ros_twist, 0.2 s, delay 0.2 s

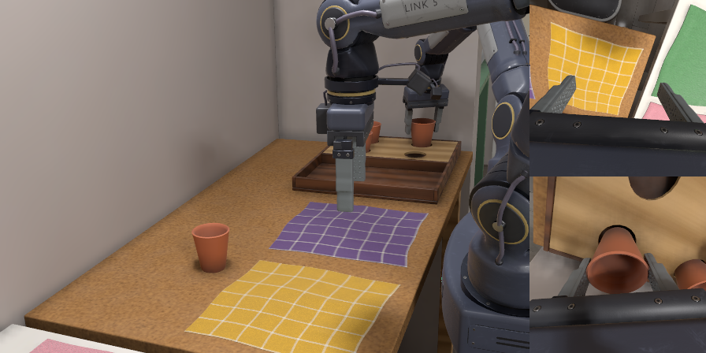R 339 -709 80, 11 -20 -97, 88 48 0, 69. L 280 254 246, 0 0 -100, -12 99 0, 110. Base. Camera 59 1080 550, 37 -87 -32, -93 -38 -5

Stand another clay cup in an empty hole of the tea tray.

right_twist: {linear: {x: -0.002, y: -0.001, z: -0.011}, angular: {x: 0.01, y: 0.01, z: 0.00}}
right_gripper: {position: 0.082}
left_twist: {linear: {x: 0.000, y: 0.000, z: 0.000}, angular: {x: 0.00, y: 0.00, z: 0.00}}
left_gripper: {position: 0.110}
cmd_vel: {linear: {x: 0.000, y: 0.000}, angular: {z: 0.00}}
